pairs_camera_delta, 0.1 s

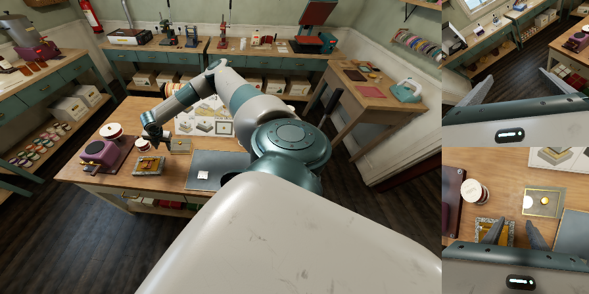R -334 3 849, -16 42 89, 99 12 11, 60. L -567 387 -40, -72 7 69, 56 -53 63, 128. Base. Head -59 51. Camera 769, 0 -63 -78

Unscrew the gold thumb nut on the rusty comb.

R: position x=-46 y=+34 z=-32 rotation rx=-9.0 ry=+13.9 rz=+16.4 | L: position x=+0 y=+0 z=+0 rotation rx=+0.1 ry=-0.1 rz=+0.1 | base forward=+0 left=+0 turn_left=+0.0 | head pan=+0.1 tilt=+0.0
